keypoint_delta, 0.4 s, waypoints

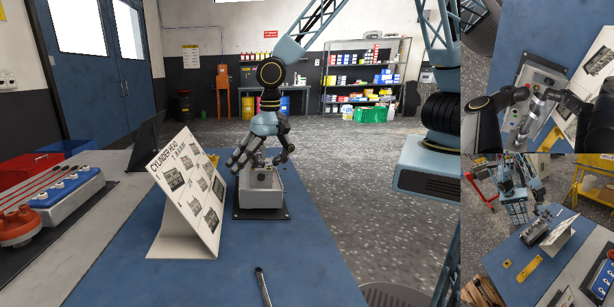R 112 288 697, 0 100 0, -96 0 -28, 24, tips 0 -25 158, 30 123 158, 0 23 160, -30 122 159. Base. Camera 465, -1 33 94, 100 3 0

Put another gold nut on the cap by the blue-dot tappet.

R500493501505500500496500498t500500500i500501500m500500500r500504496 B500500500
